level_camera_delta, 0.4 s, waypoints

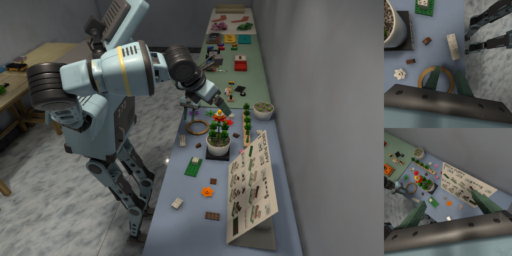R 56 422 642, 46 82 34, 59 0 -81, 110. L -48 845 1133, -12 95 -27, -92 -1 39, 37. Base. Camera 1753, -2 63 78, 100 3 0

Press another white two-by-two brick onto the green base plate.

R500499500 L574520546490452501500 B500500500
